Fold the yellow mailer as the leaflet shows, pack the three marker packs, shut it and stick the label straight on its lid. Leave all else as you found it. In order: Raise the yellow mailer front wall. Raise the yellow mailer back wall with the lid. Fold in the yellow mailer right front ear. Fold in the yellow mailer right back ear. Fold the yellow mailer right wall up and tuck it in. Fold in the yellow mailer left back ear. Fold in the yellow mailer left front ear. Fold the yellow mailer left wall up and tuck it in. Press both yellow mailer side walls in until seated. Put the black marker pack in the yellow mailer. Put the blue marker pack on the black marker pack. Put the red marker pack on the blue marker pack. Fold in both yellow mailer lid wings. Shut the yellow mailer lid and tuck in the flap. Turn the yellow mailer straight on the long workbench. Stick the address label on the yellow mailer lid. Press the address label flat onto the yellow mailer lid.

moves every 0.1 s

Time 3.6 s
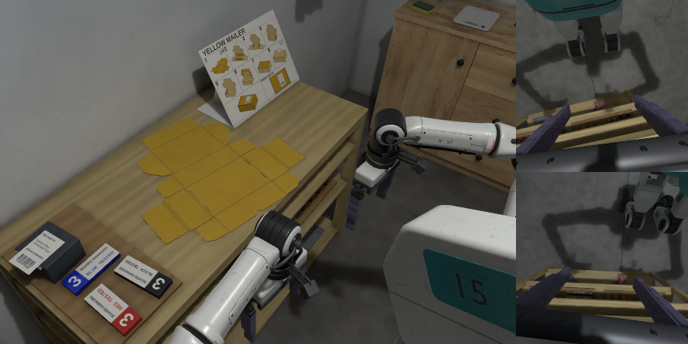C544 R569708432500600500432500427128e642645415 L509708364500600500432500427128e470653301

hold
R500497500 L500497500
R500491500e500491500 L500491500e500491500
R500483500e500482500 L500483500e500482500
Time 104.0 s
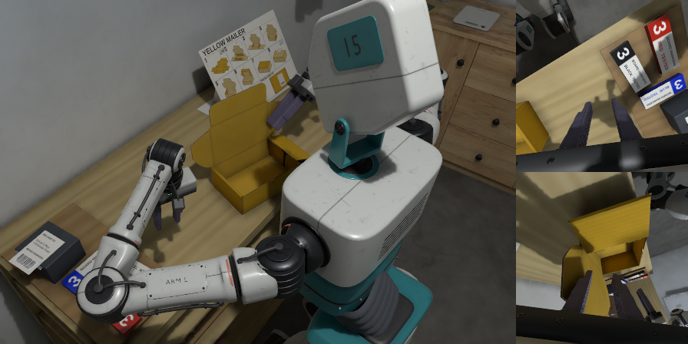C544 R513713524435563457532471410040e626675525 L446718434483598514413492451039e434672356

L539496548511520510500
L537502549514511509500
L534507549518500508500
L532512548522492506500
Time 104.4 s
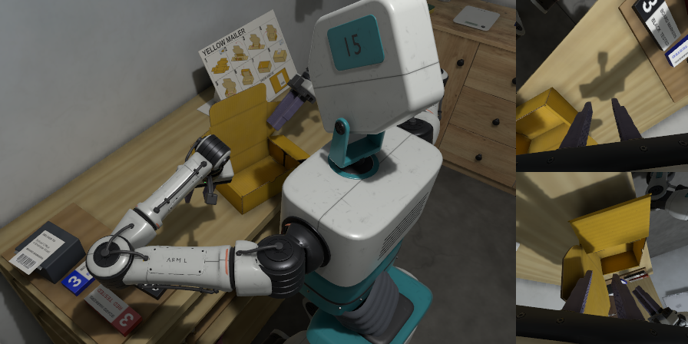C544 R513714524435563457532471410040e626675525 L462719456473589536407486465039e434674374

L531514547524487505500
L531514547524486505500e517526555
L531514547524486505500e525528558
L525511537520488504500e526525547
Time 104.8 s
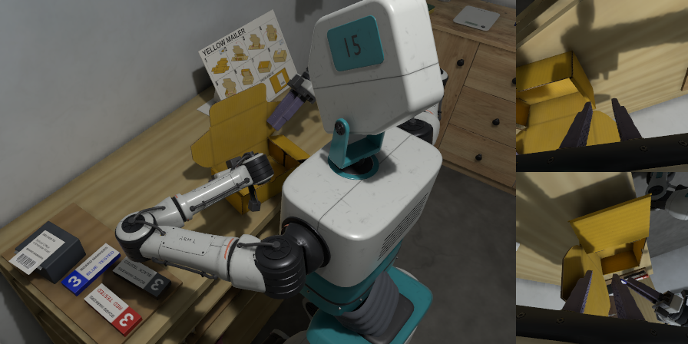C544 R513714524435563457532471410040e626675525 L476725476457570558417495444039e442685398

L513505518511493502500e514514523
L502502504504498500500e503503504
Le499500498
hold
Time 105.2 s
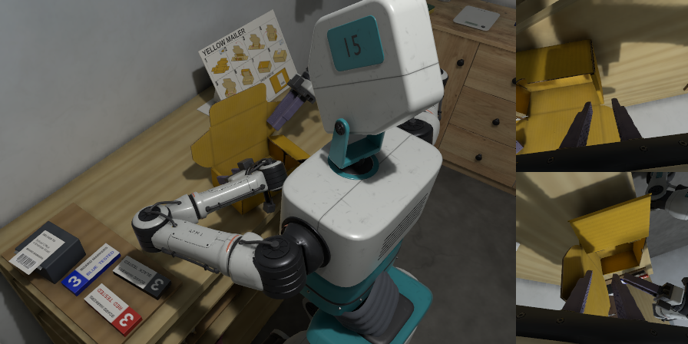C544 R513714524435563457532471410040e626675525 L479726481452563562421500439039e445689404

L500500500
L499502501
L493515509
L486530519
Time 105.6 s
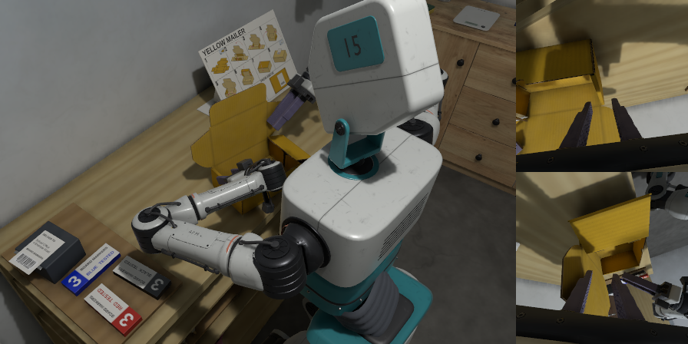C544 R513713524435563457532471410040e626675525 L478729483453563562421500439039e445690403

L482537523
L482538522e503512497
L488534515500500500500e503509499
L495528508
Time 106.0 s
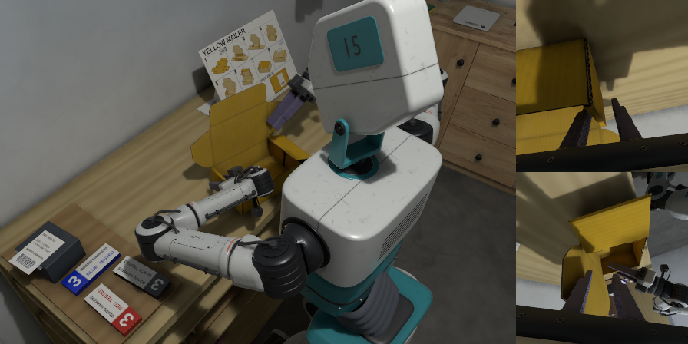C544 R513714524435563457532471410040e626675525 L471744492452563561421499439039e446695402

L498516503
L499506500
hold
L501500500500500500460
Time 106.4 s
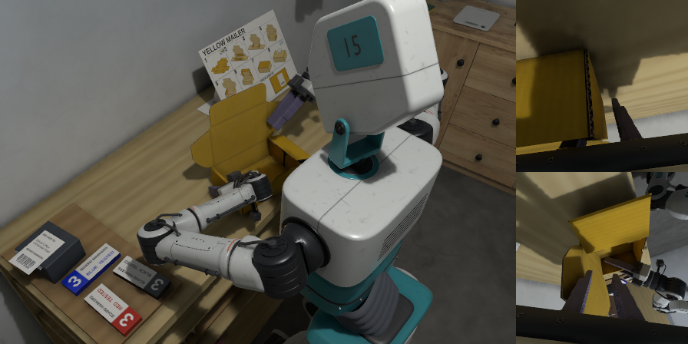C544 R513714524435563457532471410040e626675525 L470749492452563561421499439039e447697401

hold
hold
hold
hold
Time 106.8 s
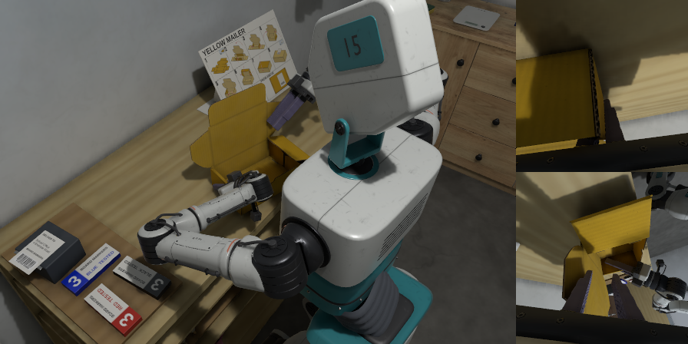C544 R513714524435563457532471410040e626675525 L471749492452563561421499439009e447697401

hold
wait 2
L494498497500499500500
L487496494
L479497490500497500500
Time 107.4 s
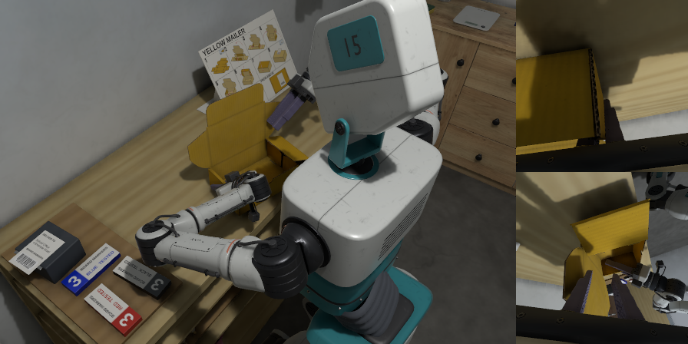C544 R513714524435563457532471410040e626675525 L468748491452563561421499438009e446697399

L473498487500496500500
L469499485500495500500e489493479
L468500484501495500500e489492478
L469500484501495500500
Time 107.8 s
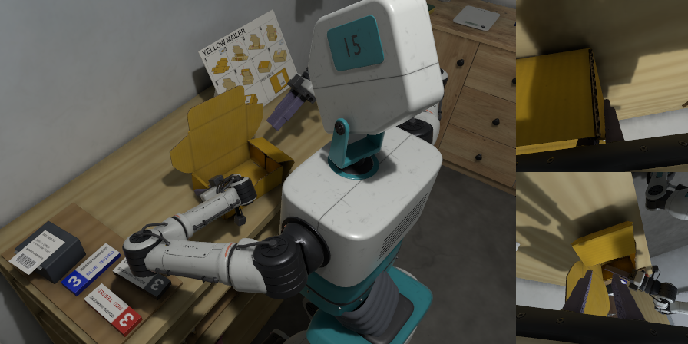C544 R513714524435563457532471410040e626675525 L455748485448563558426499433009e441694390

L470500485500495500500
L472500486500496500500
L475502487500497500500
L485505492500498500500
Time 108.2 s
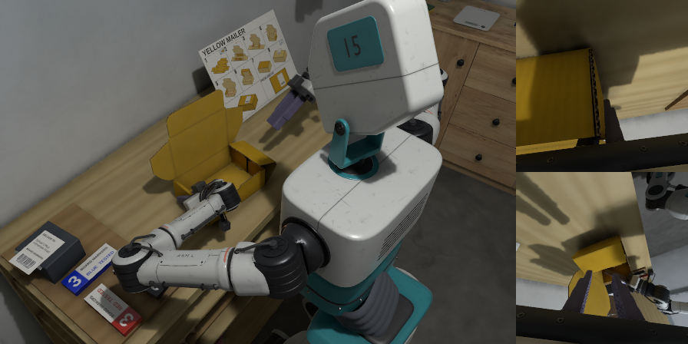C544 R513714524435563457532471410040e626675525 L443748478444563554430499429009e438693381

L495508498
L500507500
hold
hold
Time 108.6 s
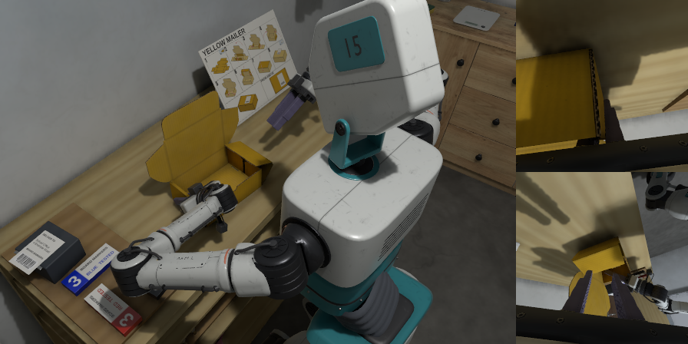C544 R513713524435563457532471410040e626675525 L442749478444562554430500428009e438693380

R491503503491511496540
R483506506483521492540
R480507508480525490540
R480507508480526490540
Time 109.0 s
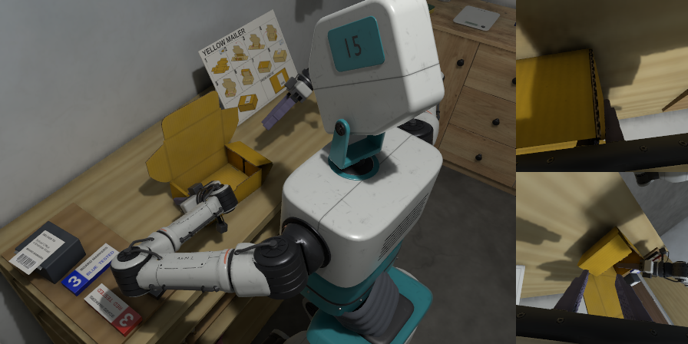C544 R506716527431561463500448415065e624676526 L442749478444562554430500428009e438693380

R481506508480526490540
R481507508480525490539
R481508508480525491500
R480511506481523492500
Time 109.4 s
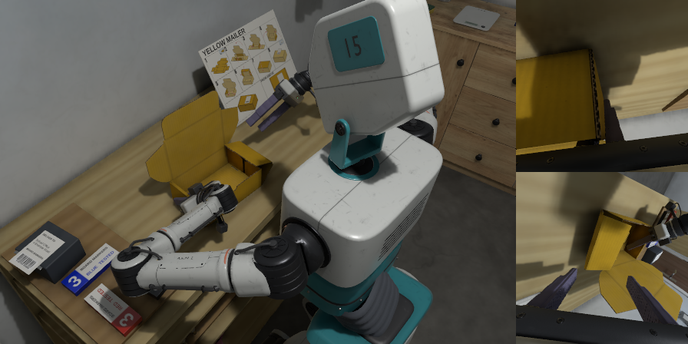C544 R498719530427562471463428441111e620676527 L442748478443562554430500428009e438693380

R479520502485515496500e486504504
R478530497490508501500e486510503
R479527490495505503500
R480517484500505503495
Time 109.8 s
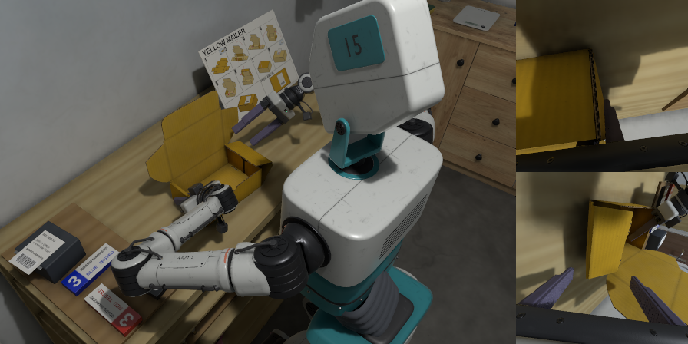C544 R489729527423558473457421456115e614680529 L442748478443562554431499428009e438693380

R484507485506508503500
R488499489509510503485
R492495491510509502500e500482502
R494496492510508501500e496484502
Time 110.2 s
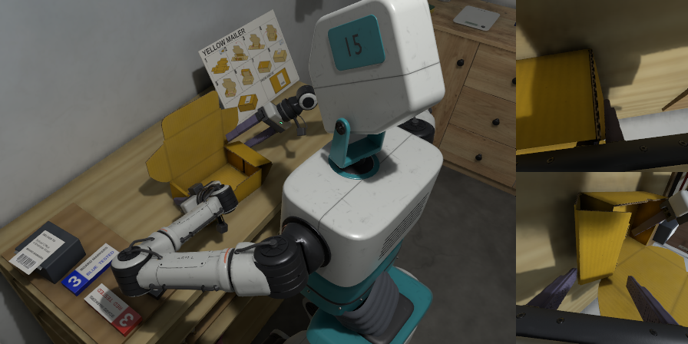C544 R484729522419557491453426451100e613676530 L442748478443562554431500428009e438693380

R495498493510507500500
R494500493512507499480
R492503492517509496500e480521502
R491503493522510495480e469524502
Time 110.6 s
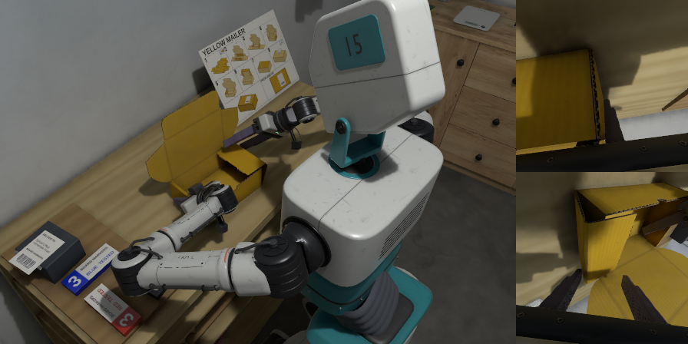C544 R482730518421560513445440442070e608679530 L442748478443562554431500428009e438693380

R492505494524509494500e461518502
R493504495525507493491
R496505497523505490500
R498506499519503489489
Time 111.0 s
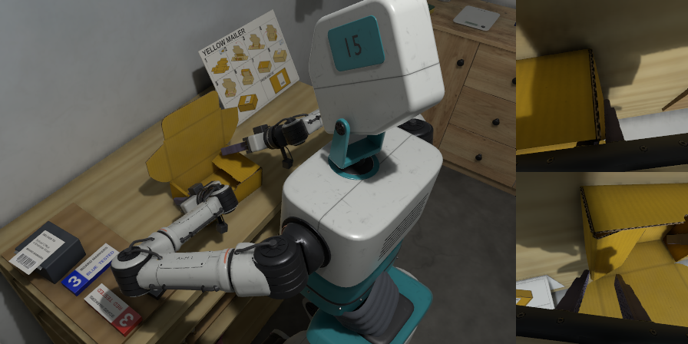C544 R480732516431559541433470432043e590685531 L441748478443562554431500428009e438693380

R499511501512501491500
R499515499507499493490
R500518500505499494500
R499521499503499494489
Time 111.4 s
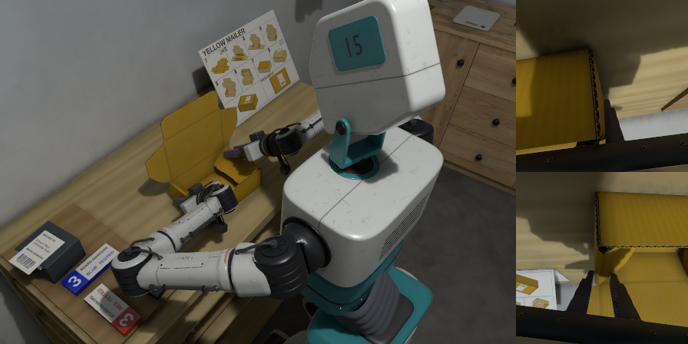C544 R480736517437559550430485430025e582686529 L441748478443562554431499428009e438693380

R500521501503499493500e489503497
R499521500504498493490e489500498
R501519502504499493486
R500518501502499494500
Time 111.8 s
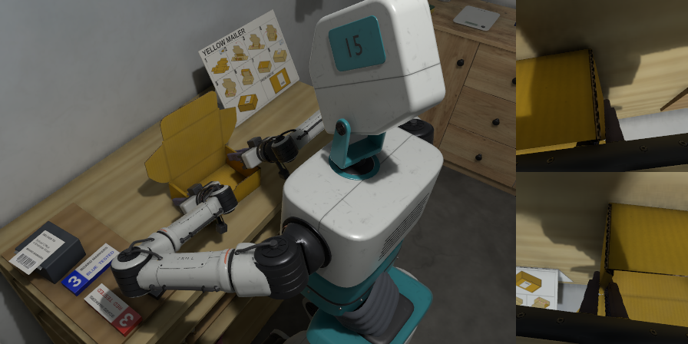C544 R481741519442560555430497429010e578686528 L441749478443562554431499427009e438693380

R500520501501499495500
R500520503
R500514503500500498500
R500509502500500498496
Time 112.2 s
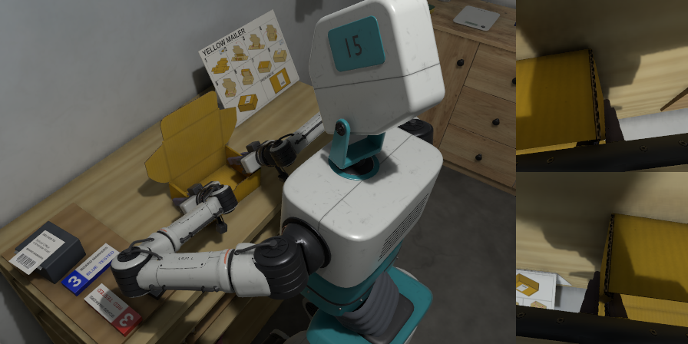C544 R481745519442560555431500428009e577688528 L441749478443562554431499428009e438693380

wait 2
R499509502 L500506500
R498511503499500499500 L498506500
R498515503
R498520503
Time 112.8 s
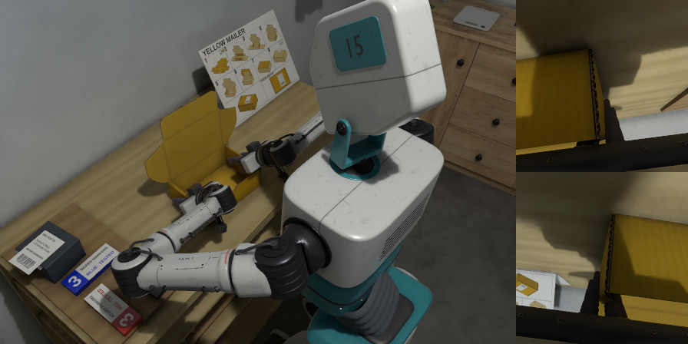C544 R480745519442560555431500428009e577688528 L441749478443562554431500428009e438693380

R499523503499500498509
R500525502
R501524502
R501522502
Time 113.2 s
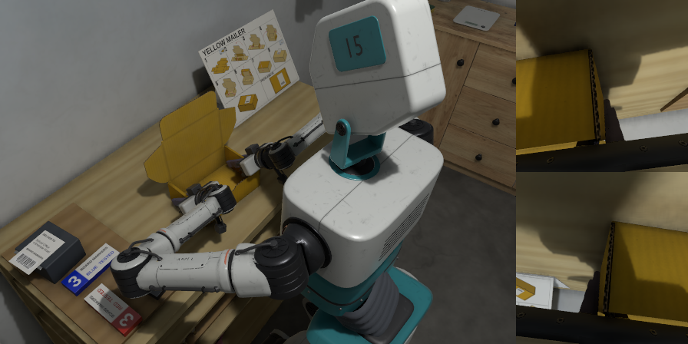C544 R480749519443562554431500427010e576690527 L440749477443562554431500428009e438693379

R500516503
R500515503501500501512
R500515503502499501500
R500514504504499500500
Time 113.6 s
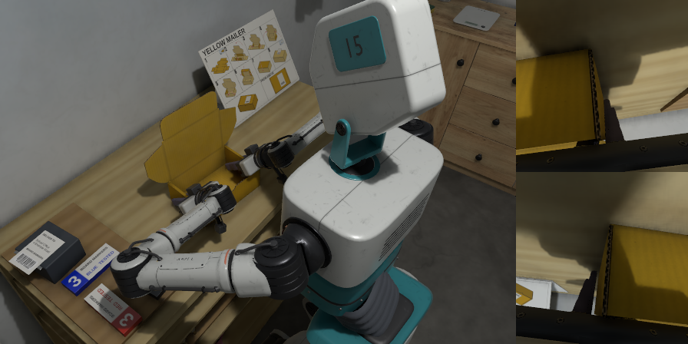C544 R480750518443564552432499427022e577690527 L440749477443562554431500428009e438693379

R500515504506499500500
R499516504506498500500
R500516504
hold
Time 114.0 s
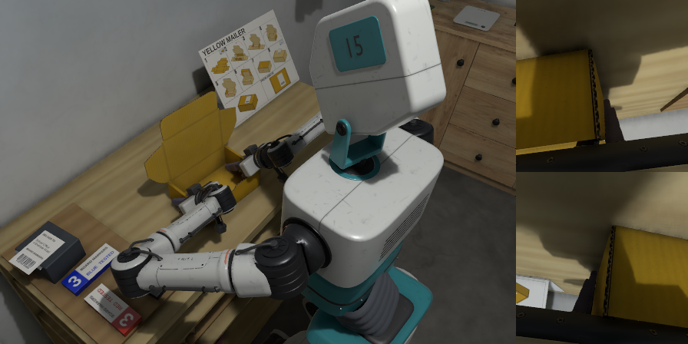C544 R480750518443565551434502424022e576689527 L440749477443562554431500428009e438693379

hold
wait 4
R500508506504502503523
R500501505503503504500e499503499
R500494505503504505500e499500500
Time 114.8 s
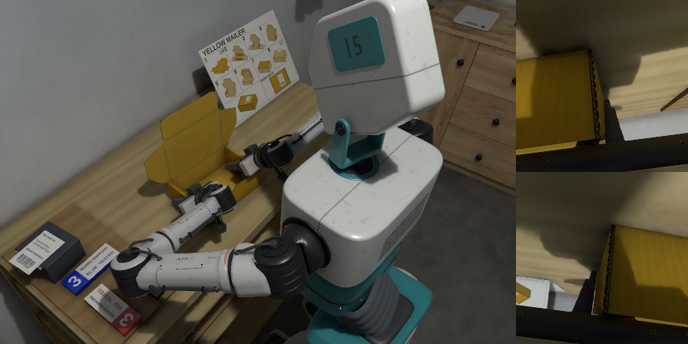C544 R480750518443564552433501426023e576689528 L440749477443562554431500428009e438693379

R499489504502503504528
R498488501
R497490500
R498495499
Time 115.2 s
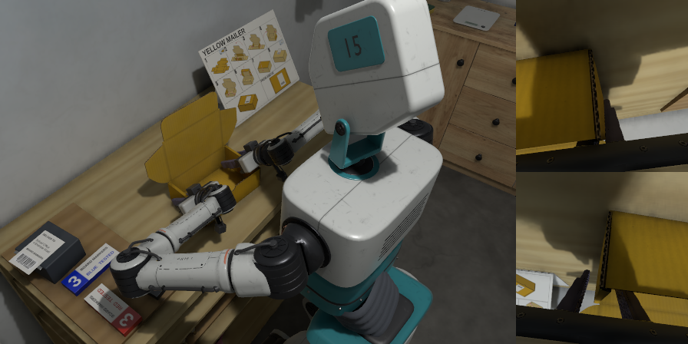C544 R479745518443562554431500427050e576688528 L440749478443562554431500428009e438693379

R499499500
hold
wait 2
R500500500500500500490 L500503500499501500531e499496501
L500500500
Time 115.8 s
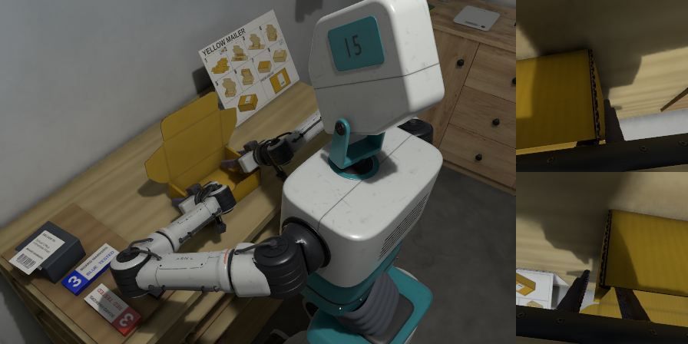C544 R479745518443562554431500427050e575687528 L440749478443562554431499428009e438692379

R500499501 L500497500
R501496499 L502491499
R510484492 L510478492
R520472486 L517465484
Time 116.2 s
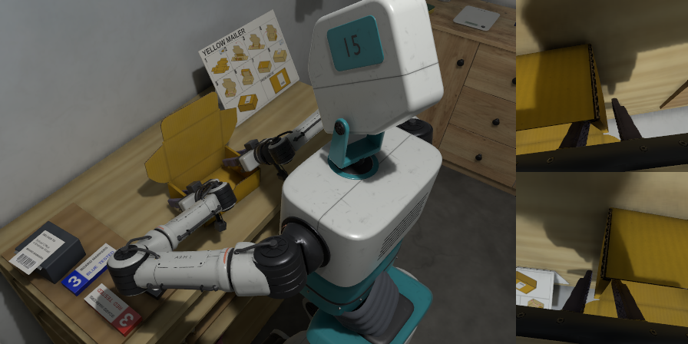C544 R481742517443562554432500427040e576686528 L442744476444563554430499428040e437690379

R523467484e506485504 L518460479498501499500e494480493
R521471485e502485503 L513464476496502498532e494475489
R514480490 L499472472489506495500
R508489494 L486480468482511492500
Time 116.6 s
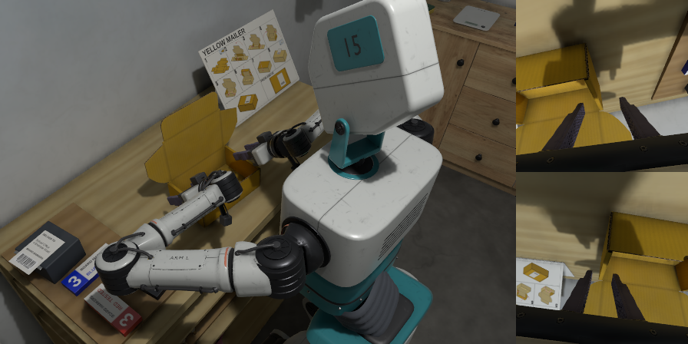C544 R489729511442562554432500427040e579681530 L447728466449569551427496432072e434680372

L476486464477514489500
R501499500 L472488462475516488500
R501500501500499500500 L471487462475516487500
R502499502499497500500 L472487461476514488500
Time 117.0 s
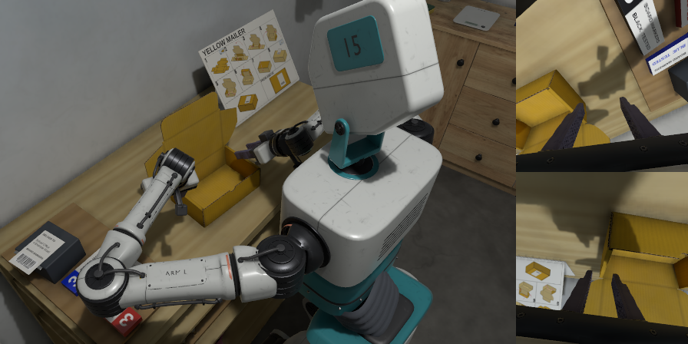C544 R490728510442562553432500427040e579680530 L435722449472591532412489453072e434669356

R505497505497492500500 L477490462480509489500
R508495507496486500500 L482493464484502490500
R513493509495480499500 L488496466488493491500
R516491510493476499500 L494500470492486493500
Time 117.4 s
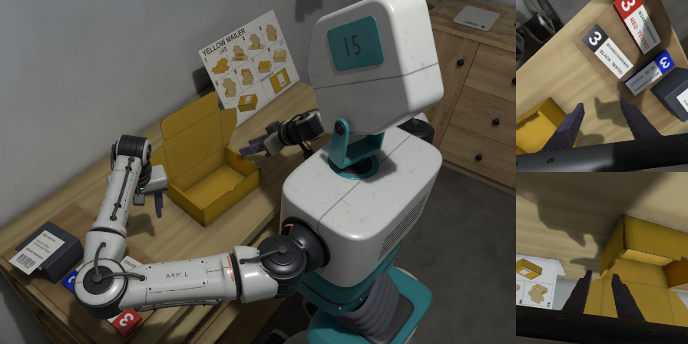C544 R494726513434565538448496415040e599676532 L427719434489599510409494459072e435666353

R516490510493477500500 L498502475496484496500
R515489509494479501500e553482487 L499503480498485497500e503498489
R514490508494479500500 L499503483498486497500e503497489
R514490509494480500500 L499502483498486498500
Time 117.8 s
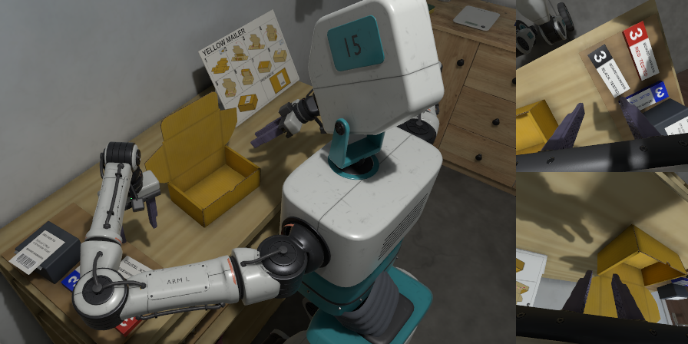C544 R501722517426567508478487403040e624669526 L426720424493600504420497440072e436665348

R514492509494481500500 L500502484498487498500
R514492508495482500500 L500502484499487497500
R515491508494480500500 L500502484499487497500
R519490509493476500500 L500503480498484497500
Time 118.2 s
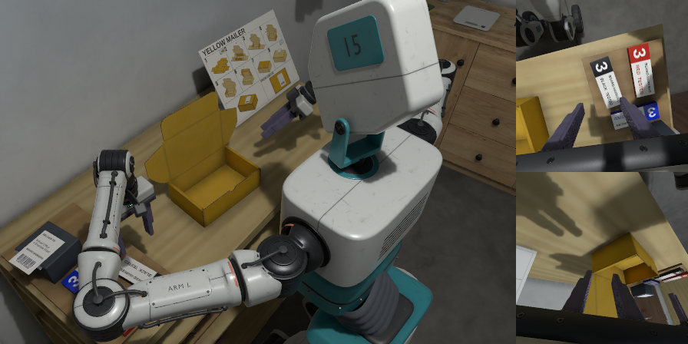C544 R507718522428567481505479402040e630669523 L426721417497600501434498425072e438666343

R521487510492473501500 L500503478498482496500
R514489506494480501500 L500502484499487497500
R505494501498491501500 L500501494499495499500
hold
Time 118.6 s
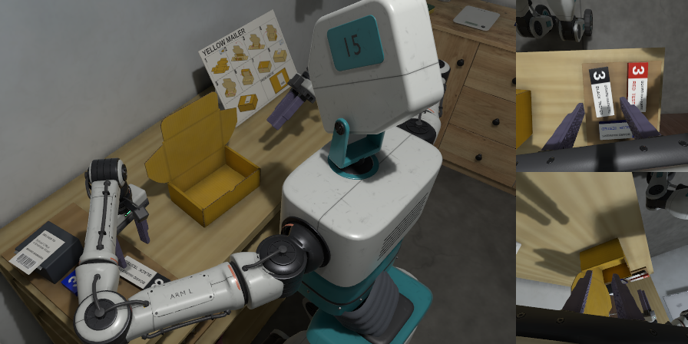C544 R513713525435563457532471410040e626669525 L426721410501600499449499414072e439667338

hold
R500501499 L498520499
L498540498500501500500
L499545498
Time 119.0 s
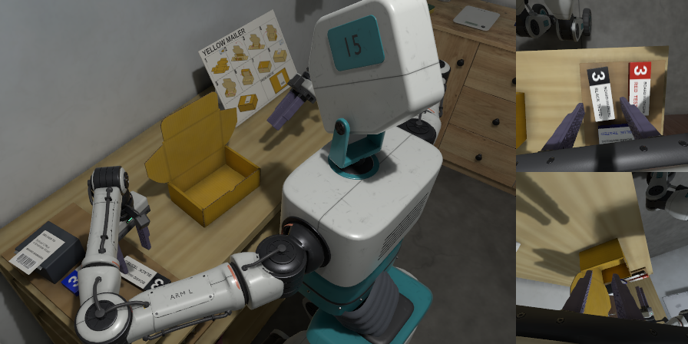C544 R513714524435563457532472410040e627669525 L426730410501600498448499414072e439669338

L499540498
L499536499
L500532499500500500460
L500521500500500500460
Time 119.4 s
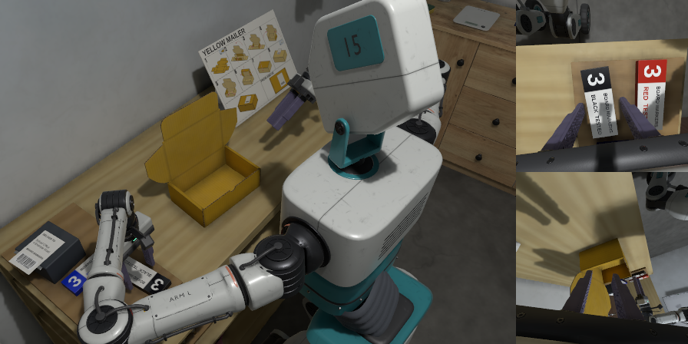C544 R513714524435563457532472410040e627669525 L425746410501600498448499414072e440674338

L500510500501500500460
hold
L500501500500500501460
L500501500500500500490
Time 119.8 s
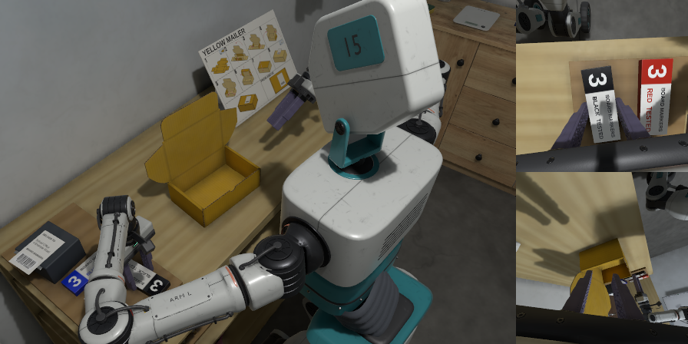C544 R513714524435563457532472410040e627669525 L425749410501600498448499414054e440674337

L500501500500500500490
L500501500500500501490
R500500500
hold
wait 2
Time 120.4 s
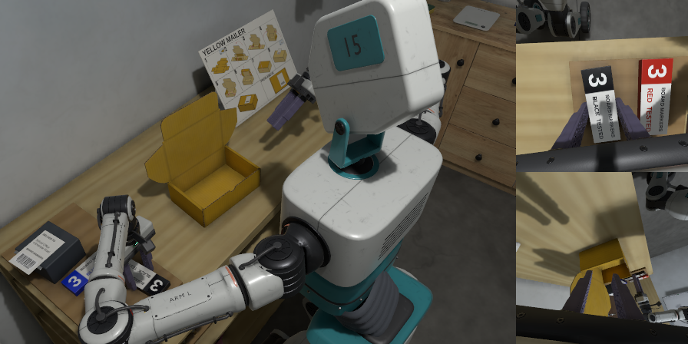C544 R513714524435563457532472410040e627669525 L425749410501600498448499414054e440674337

L500478500e500491498
L500455501e499484499
L500446502500501500500
L500452503499505499500
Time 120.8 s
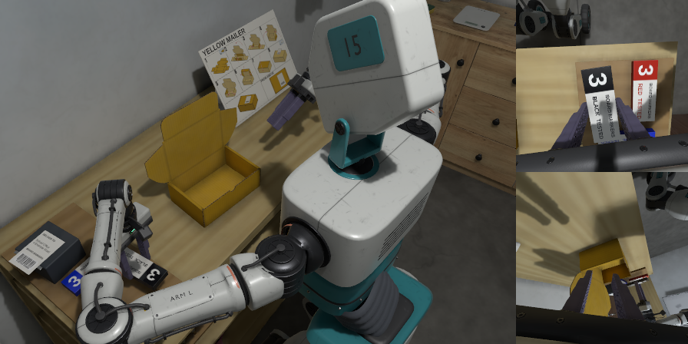C544 R513714524435563457532472410040e627669525 L425733410500600499448499415054e440669337

L501468508499516499500
L503483513500526499500
L503493517500534499500
L503498519500537500500
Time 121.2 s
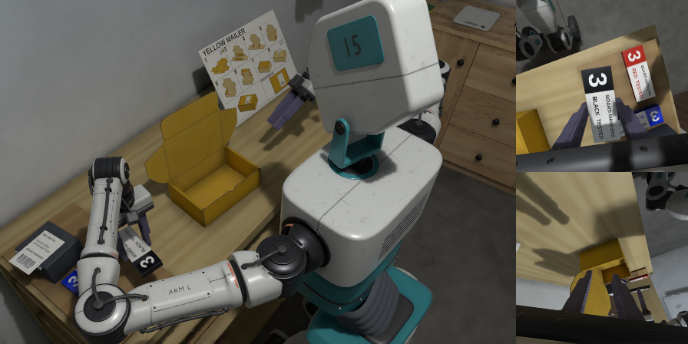C544 R513714524435563457532472410040e627669525 L426724415501600498421500439054e437667343

L503500520500538500500
L503500520501539500500e496496516
L503500519501539499500e496498517
L503499519501539499500e496500519
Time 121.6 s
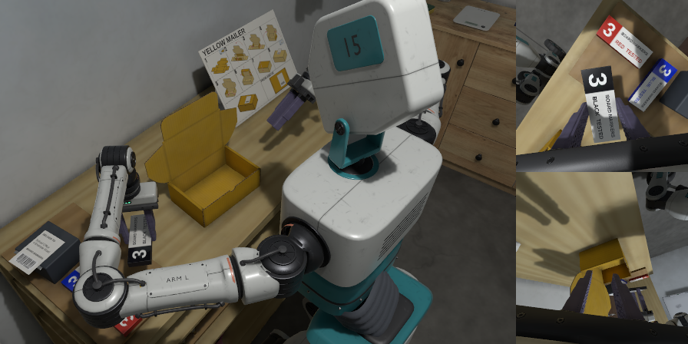C544 R513714524435563457532472410040e627669525 L428724424501600498400500493054e435667351

L504500519500539500500e497498517
L504500520501538500500
L507500522501535500500
L510500524500531500500
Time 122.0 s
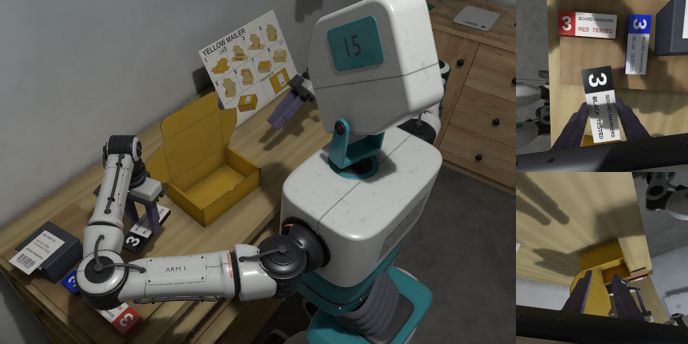C544 R513714524435563457532472410040e627669525 L430724433501600499412501548054e434667359

L518501530500524500500
L526501537501516500500
L534501543501508500500
L540502546500503500500e506497550
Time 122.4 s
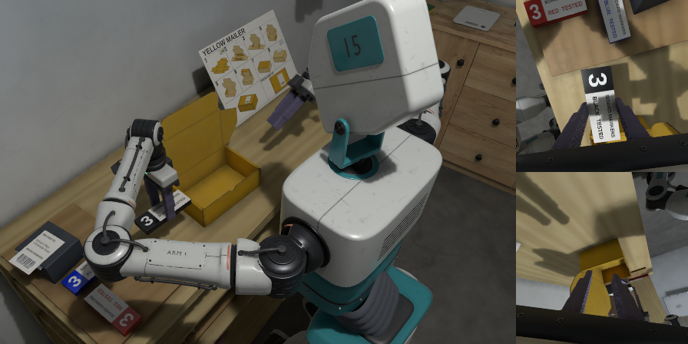C544 R513714524435563457532472410040e627669525 L441724448500600499428501569054e434667375

L542503548e510496552
L542502549e514498551
L542502548e518499550
L542503548e523501551
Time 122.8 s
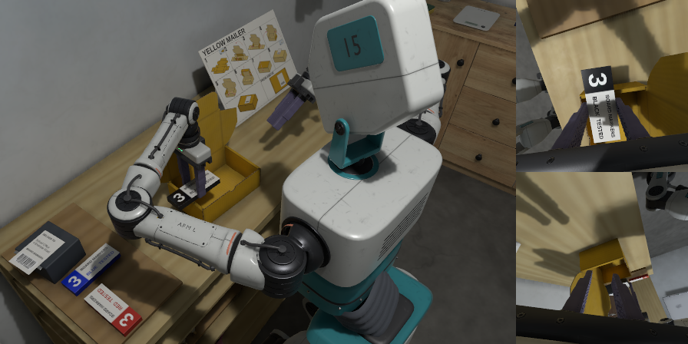C544 R513714524435563457532472410040e627669525 L459725469500600498428502570054e440666399

L538507544e524503544
L531513537e523503536
L517525522
L504536509
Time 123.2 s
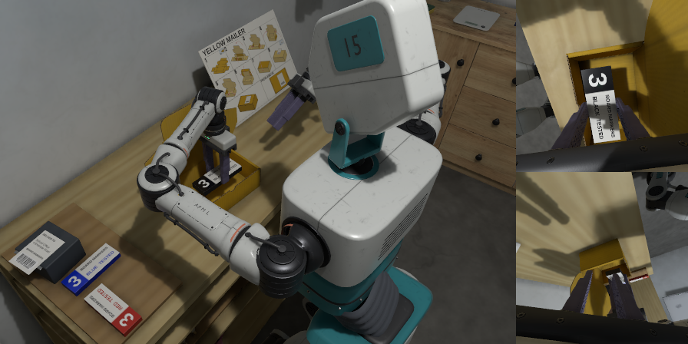C544 R513714525435563457532472410040e627669525 L473732485500600498428502570054e450668415

L497542502
L496542501
L498534501
L499524500
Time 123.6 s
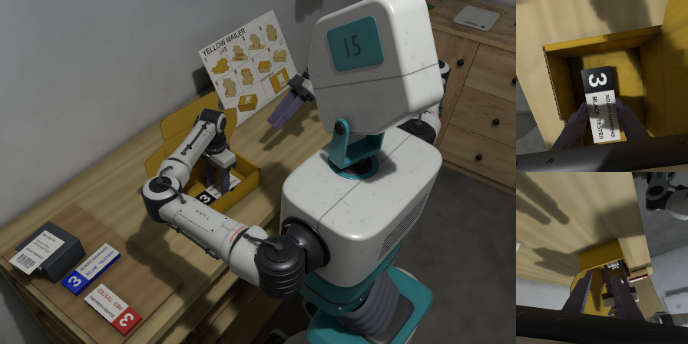C544 R513714525435563457532472410040e627669525 L472749486500600498428502570054e450677415

L499513500
hold
hold
hold
